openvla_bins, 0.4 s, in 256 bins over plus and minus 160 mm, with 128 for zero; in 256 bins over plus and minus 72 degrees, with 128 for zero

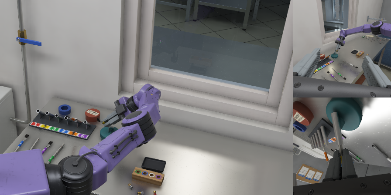R -155 98 1921, -79 50 35, 39 86 -34, 8. L -581 14 1544, 90 -13 42, 39 67 -63, 94. Camera 1243, 6 -83 -55

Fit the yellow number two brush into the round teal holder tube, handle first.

128 128 129 128 128 128 0 128 128 128 128 128 128 255
